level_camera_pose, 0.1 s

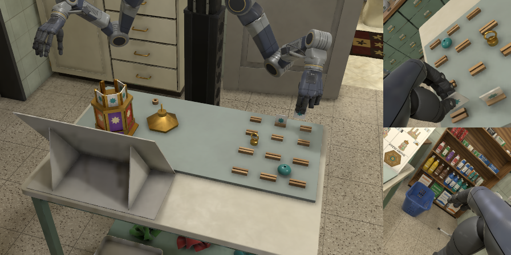R -530 808 1459, -11 90 -41, -23 -43 -87, 96, tips 15 -12 123, 21 106 124, 4 106 125, -13 107 122, -28 104 102. L 381 870 1184, -1 100 0, 26 1 96, 0, tips 15 -41 123, 24 -52 125, 7 -52 125, -10 -40 61, -21 -39 56. Base. Camera 1813, 0 63 78, 100 -1 0
R367702615489590459477457413096t500500500i500500500m500500500r500500500l500500500 L595717546499600500526501596000t500500500i500500500m500500500r500500500l500500500 B500500500

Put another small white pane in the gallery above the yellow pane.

L583712546498600499523501597000t507456470i494523487m497524483r500500497l500500499
